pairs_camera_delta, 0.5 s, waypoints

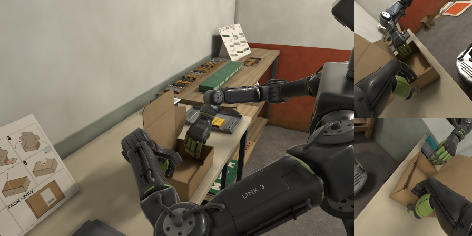R 86 136 1057, -11 87 48, -48 37 -79, 23, tips 15 27 124, 21 64 125, 4 65 125, -12 65 121, -28 67 109. L -33 186 851, 2 85 52, -47 47 -75, 23, tips 15 -28 124, 21 -65 126, 4 -66 126, -12 -66 121, -27 -68 110. Base. Camera 638, -2 -90 -44

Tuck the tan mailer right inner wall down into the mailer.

R: position x=-4 y=-64 z=-11 rotation rx=-4.0 ry=-0.5 rz=-3.1 grip=-1 thumb thumb_x=+0 thumb_y=+1 thumb_z=+1 index index_x=+0 index_y=+1 index_z=+0 middle middle_x=+0 middle_y=+0 middle_z=+0 ring ring_x=+0 ring_y=+0 ring_z=+0 little little_x=+0 little_y=+0 little_z=+0 | L: position x=+1 y=+10 z=+4 rotation rx=-1.1 ry=+0.1 rz=+0.0 grip=+7 thumb thumb_x=+0 thumb_y=+0 thumb_z=+0 index index_x=+0 index_y=+0 index_z=+0 middle middle_x=-1 middle_y=-13 middle_z=+4 ring ring_x=+0 ring_y=+0 ring_z=+0 little little_x=+0 little_y=+0 little_z=+0 | base forward=+0 left=+0 turn_left=+0.0
